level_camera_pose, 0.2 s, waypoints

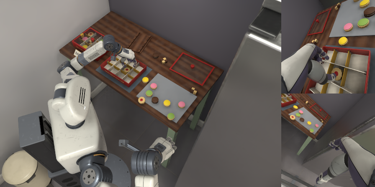R 53 903 312, 0 100 0, 58 0 81, 96, tips 15 -12 123, 21 106 124, 4 106 125, -13 107 122, -28 104 102. L -89 1165 986, 0 100 -1, -100 0 -8, 30, tips 15 -16 124, 15 -78 126, 6 -44 68, -10 -42 60, -21 -41 55. Base. Camera 1238, -1 83 55, 100 1 0
R513726328500600500558500581096t500500500i500500500m500500500r500500500l500500500 L478791496500600499400500492030t500500500i500500500m500500500r500500500l500500500 B500500500

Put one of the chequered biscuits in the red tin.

L500789488498600496400498503031m500500506r500501505l500500502
